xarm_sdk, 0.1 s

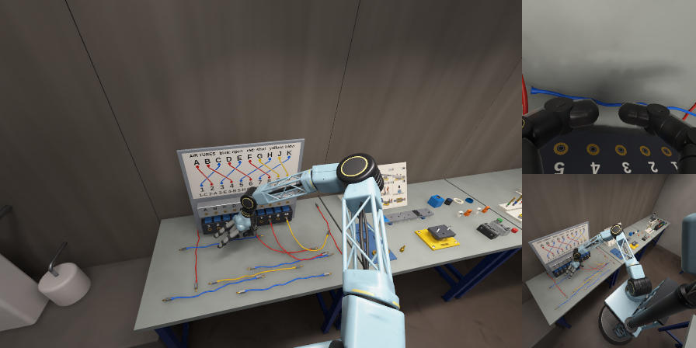R 724 191 104, 2 23 -97, -31 93 21, 19, tips 0 -22 158, 30 124 157, 0 20 160, -30 125 157. Base. Head -9 36. Camera 27 190 1003, 80 -12 -58, -15 -99 0
arm.set_servo_cartesian([723.9, 191.0, 104.4, 167.8, 5.3, -162.9])
arm.set_gripper_position(105)
arm.move_thumb(0.0, -22.3, 157.6)
arm.move_index(30.3, 124.4, 156.6)
arm.move_middle(0.0, 19.8, 159.7)
arm.move_ring(-30.3, 124.7, 156.7)
base.move(0.0, 0.0, 0.0)
head.move(-8.6, 35.6)

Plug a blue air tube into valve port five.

arm.set_servo_cartesian([702.0, 255.6, 103.1, 169.5, 4.2, -150.2])
arm.set_gripper_position(106)
arm.move_thumb(0.0, -22.2, 157.6)
arm.move_index(30.3, 124.5, 156.5)
arm.move_middle(0.0, 20.1, 159.6)
arm.move_ring(-30.3, 124.8, 156.6)
base.move(0.2, 0.0, 0.0)
head.move(-8.8, 35.6)
